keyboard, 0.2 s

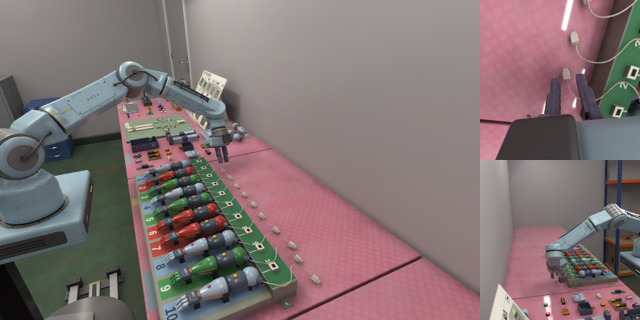R -72 473 986, 19 86 -48, -64 -26 -72, 23. Base. Camera 492, -1 44 90, 100 3 0

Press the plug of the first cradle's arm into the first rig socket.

> a2 f11 s2
